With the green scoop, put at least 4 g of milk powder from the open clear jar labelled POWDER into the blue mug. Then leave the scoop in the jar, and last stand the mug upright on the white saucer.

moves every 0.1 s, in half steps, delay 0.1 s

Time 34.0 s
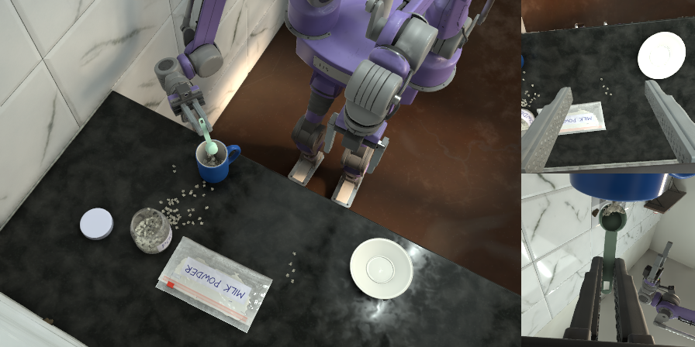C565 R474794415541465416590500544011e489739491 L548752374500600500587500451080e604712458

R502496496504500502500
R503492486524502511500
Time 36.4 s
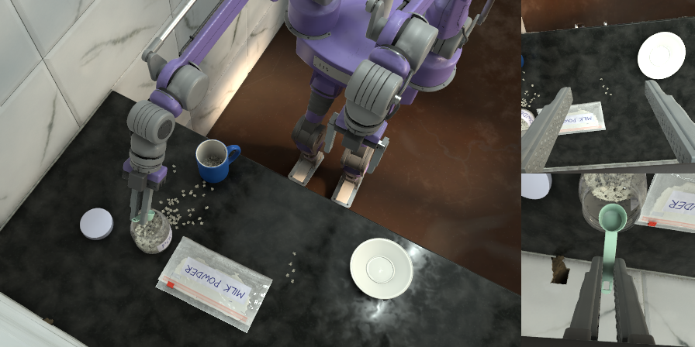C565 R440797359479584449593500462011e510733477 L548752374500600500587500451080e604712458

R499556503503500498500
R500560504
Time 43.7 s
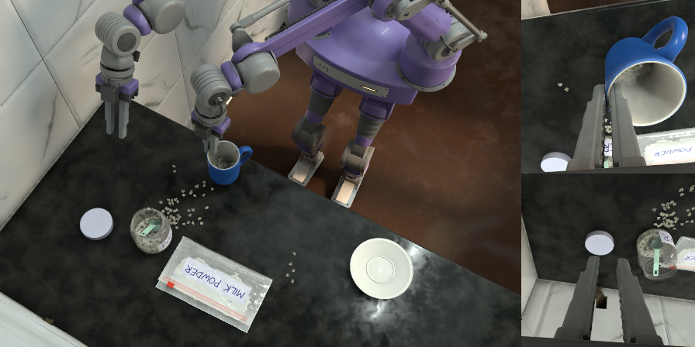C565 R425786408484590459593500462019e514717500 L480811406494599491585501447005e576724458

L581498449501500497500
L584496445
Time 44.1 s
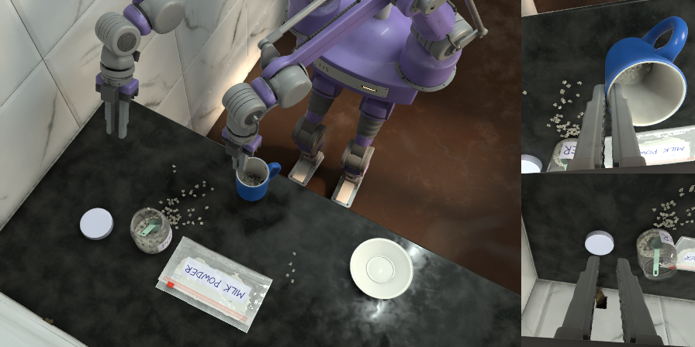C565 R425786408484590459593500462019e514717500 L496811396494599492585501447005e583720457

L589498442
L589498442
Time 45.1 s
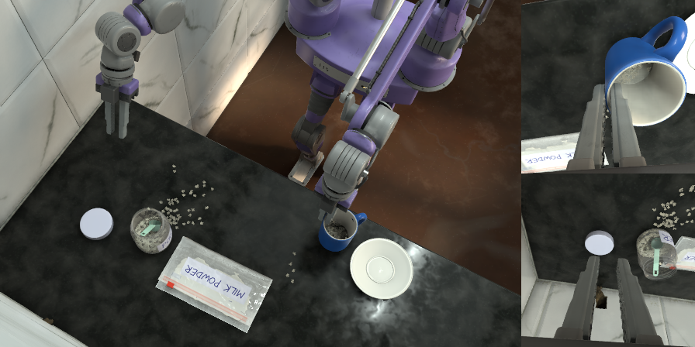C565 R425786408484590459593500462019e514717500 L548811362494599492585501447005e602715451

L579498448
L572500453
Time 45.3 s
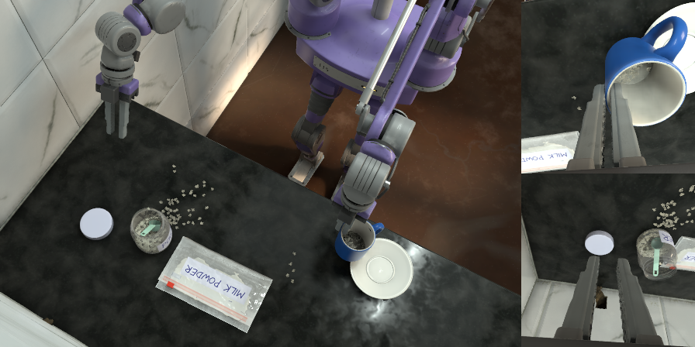C565 R425786408484590459593500462019e514717500 L557811356494599492585501447005e604716449

L565500457
L546498469
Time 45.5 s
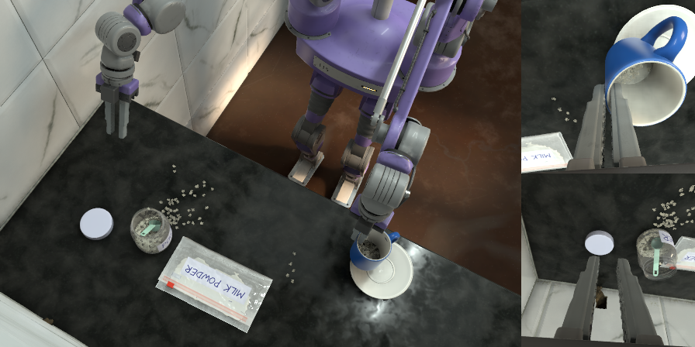C565 R425786408484590459593500462019e514717500 L564811351494599492585500447005e605716447

L529498482
L512498493
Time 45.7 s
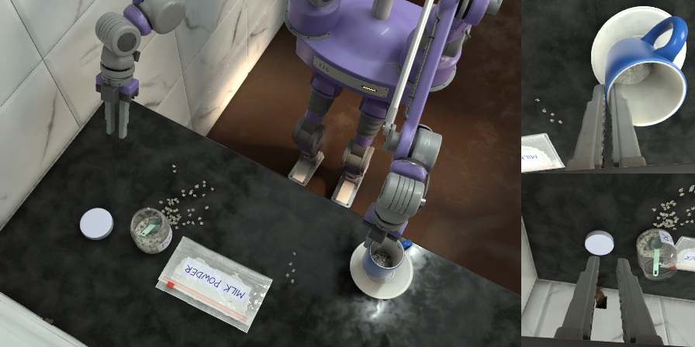C565 R425786407484590459593500462019e514717500 L569811348494599491585500447005e606717446

L503498498
L500498500
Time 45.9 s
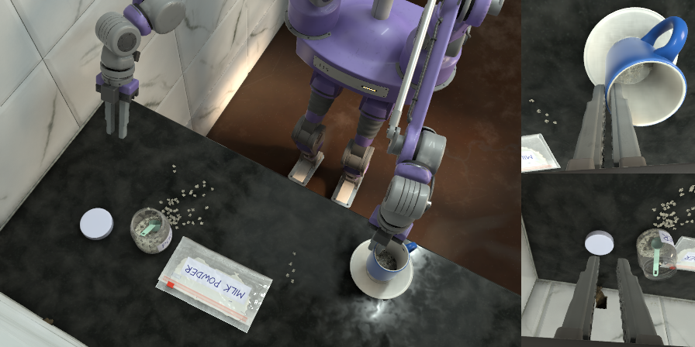C565 R425786408484590459593500462019e514717500 L570811347494599491585500447005e606717446

hold
hold
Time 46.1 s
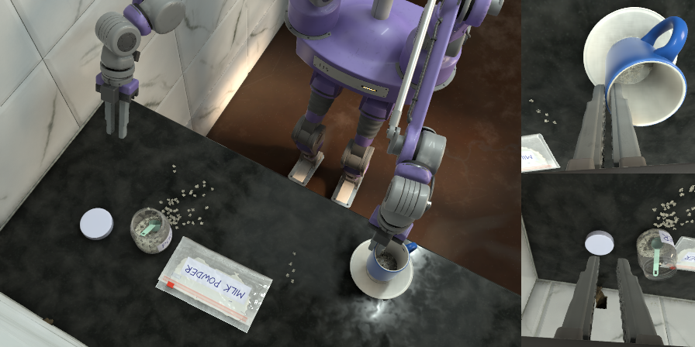C565 R425786407484590459593500462019e514717500 L570811347494599491585500447005e606717446

hold
hold
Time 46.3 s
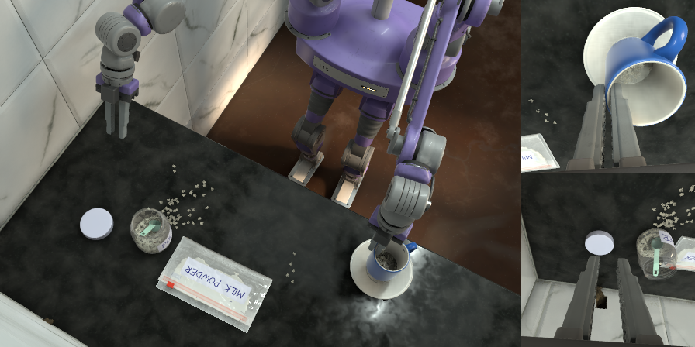C565 R425786407484590459593500462019e514717500 L570811347494599491585500447005e606717446

L500504500
L500510500
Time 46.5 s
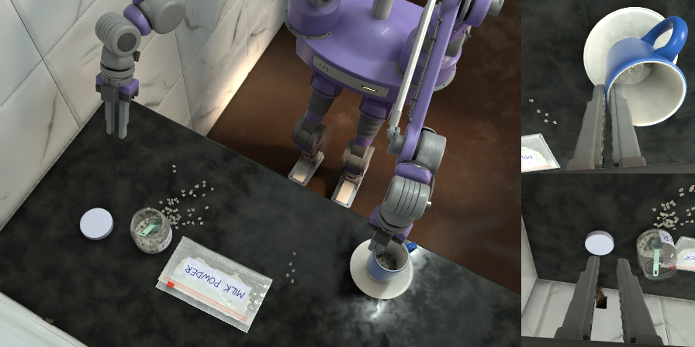C565 R425786408484590459593500462019e514717500 L570811347494599491585500447005e606717445

L501518497
L501522497
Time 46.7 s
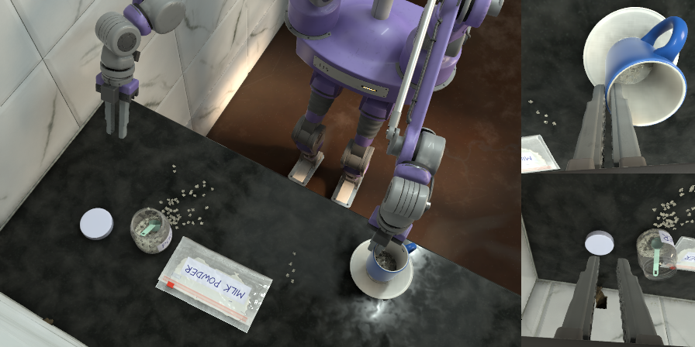C565 R425786408484590459593500462019e514717500 L570813347494599491585500447005e606718445

L500520500
L501514502
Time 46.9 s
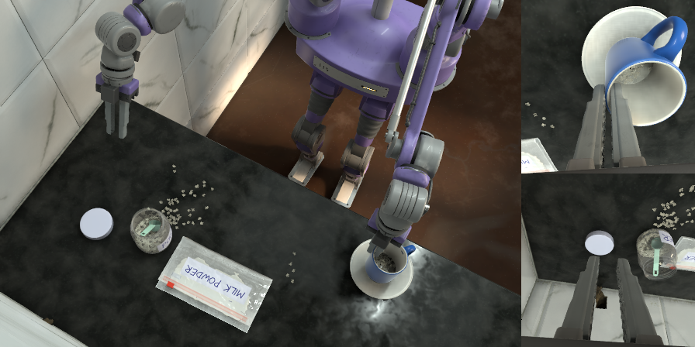C565 R425786408484590459593500462019e514717500 L570815347494599491585500447005e606718444

L500508500
L500506500500500500525
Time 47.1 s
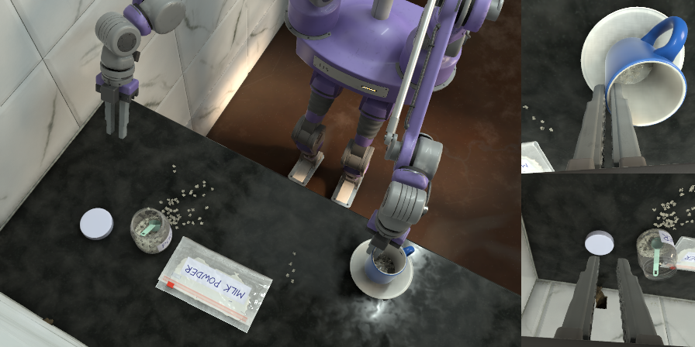C565 R425786408484590459593500462019e514717500 L570817347494599491585500447005e605718443

hold
hold
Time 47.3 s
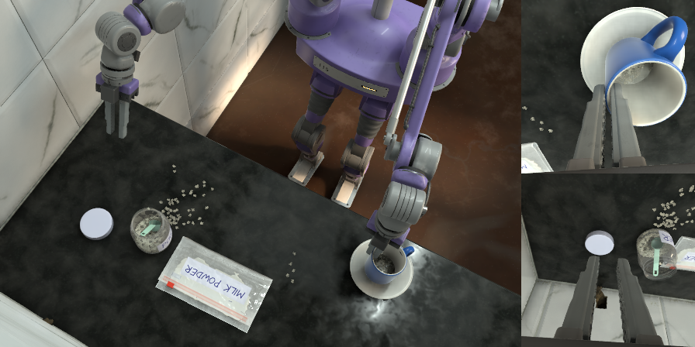C565 R425786408484590459593500462019e514717500 L570817347495599491585500447006e605718443

hold
hold
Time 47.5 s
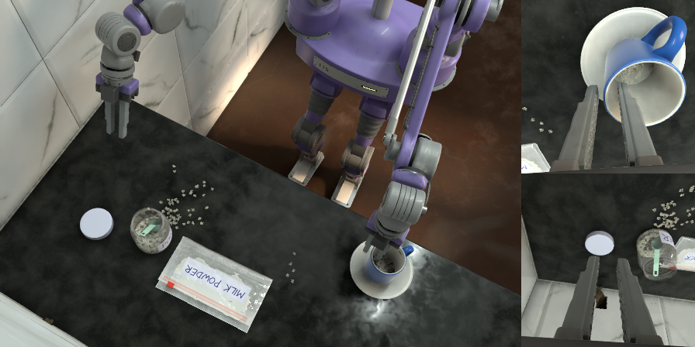C565 R425786408484590459593500462019e514717500 L570818347494599491585500447030e605718443

hold
hold
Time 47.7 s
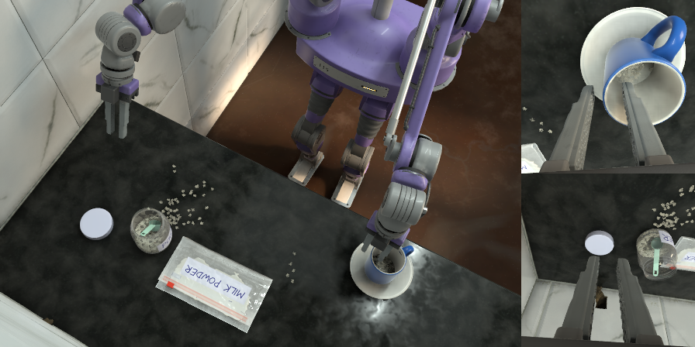C565 R425786408484590459593500462019e514717500 L570818347494599491585500447030e605718443

hold
L500490500
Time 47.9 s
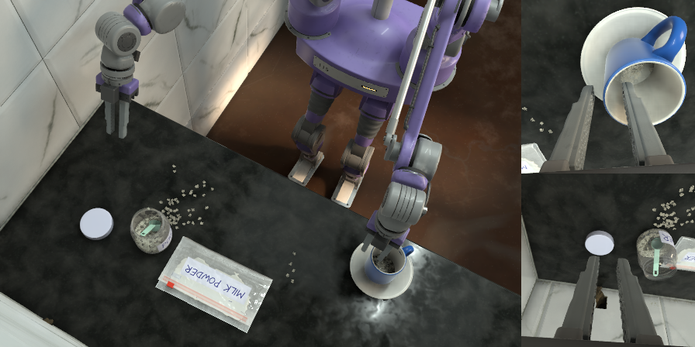C565 R425786408484590459593500462019e514717500 L570818347494599491585500447030e605719443

L501476502
L504458507
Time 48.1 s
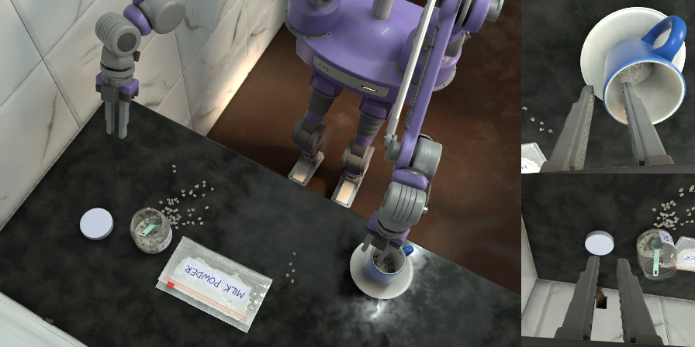C565 R425786408484590459593500462019e514717500 L570817347494599491585500447030e606718443

L508444509
L511432514500498500500
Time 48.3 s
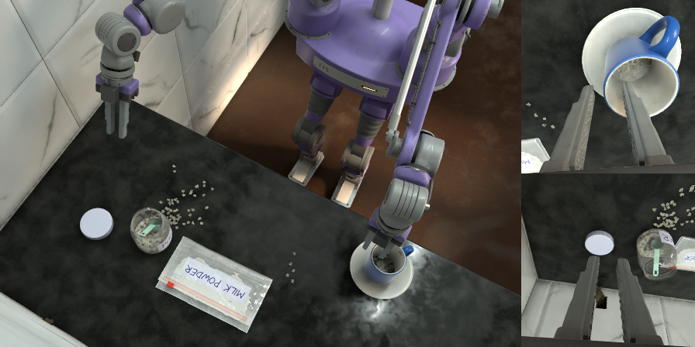C565 R425786408484590459593500462019e514717500 L571811348494599491585500447030e607716447

L513424520
L516418525
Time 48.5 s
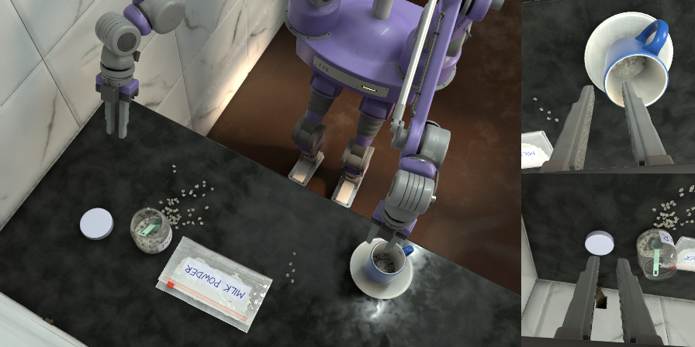C565 R425786408484590459593500462019e514717500 L572803350494599491585500447030e609714451

L516422525
L513442520
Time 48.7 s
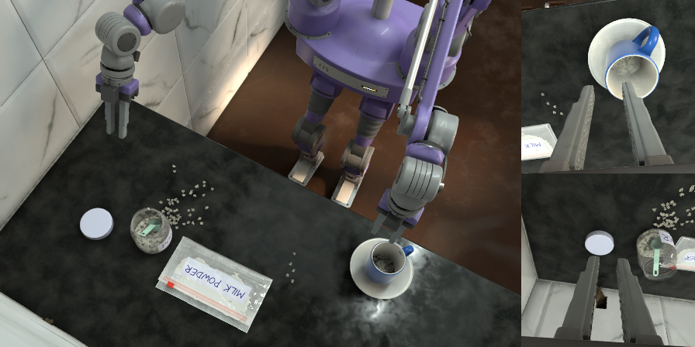C565 R425786408484590459593500462019e514717500 L574794353494599491585500447030e610711456

L508464514
L503482505
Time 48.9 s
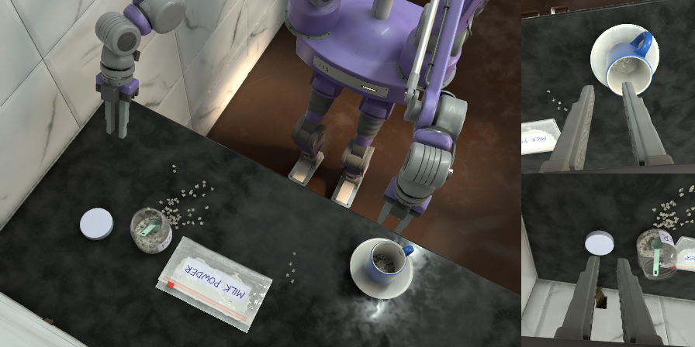C565 R425786408484590459593500462019e514717500 L575788355494599491585500447030e611711458

hold
hold
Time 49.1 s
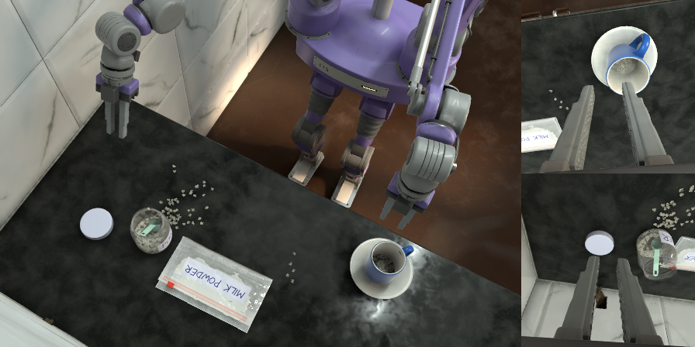C565 R425786408484590459593500462019e514717500 L575786355494599491585500447030e611710459

hold
hold
